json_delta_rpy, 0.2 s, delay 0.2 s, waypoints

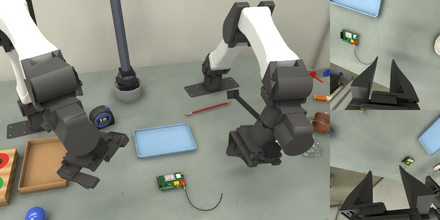R 402 -175 116, 15 34 -93, -65 74 17, 72. L 428 169 81, -9 -24 -97, 5 97 -25, 37. Camera 854 -180 648, -72 27 -64, 35 94 1

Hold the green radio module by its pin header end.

{"right": {"position": {"x": 0.3, "y": 40.9, "z": -3.1}, "rotation": {"roll": 4.2, "pitch": -6.6, "yaw": 13.8}, "grip": 0.92}, "left": {"position": {"x": 11.8, "y": -42.0, "z": -9.5}, "rotation": {"roll": -4.9, "pitch": 0.6, "yaw": -1.2}, "grip": 0.35}}
